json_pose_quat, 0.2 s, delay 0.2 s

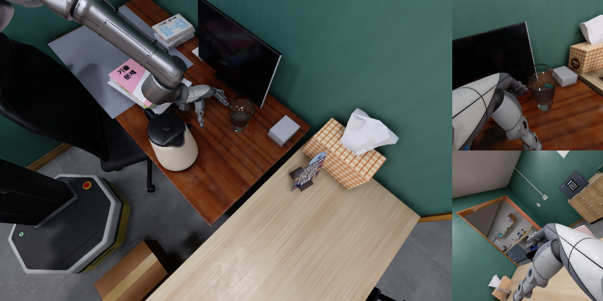R 680 -31 375, -8 100 -5, 99 9 11, 104, tips 9 -10 133, 25 112 135, 7 113 135, -11 113 131. L 360 837 120, 37 10 -92, 9 -99 -7, 104, tips 9 10 133, 24 -112 135, 6 -113 135, -11 -113 131. Camera 696 566 780, -28 28 -92, 69 72 1
{"right": {"position": [0.680, -0.031, 0.375], "rotation": [0.481, -0.462, -0.560, -0.492], "gripper": 0.104, "thumb": [0.009, -0.010, 0.133], "index": [0.025, 0.112, 0.135], "middle": [0.007, 0.113, 0.135], "ring": [-0.011, 0.113, 0.131]}, "left": {"position": [0.360, 0.837, 0.120], "rotation": [0.041, -0.980, -0.038, -0.191], "gripper": 0.104, "thumb": [0.009, 0.010, 0.133], "index": [0.024, -0.112, 0.135], "middle": [0.006, -0.113, 0.135], "ring": [-0.011, -0.113, 0.131]}}

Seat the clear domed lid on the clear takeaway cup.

{"right": {"rotation": [0.481, -0.461, -0.560, -0.493]}, "left": {"position": [0.352, 0.835, 0.121], "index": [0.025, -0.113, 0.135], "ring": [-0.012, -0.113, 0.131]}}
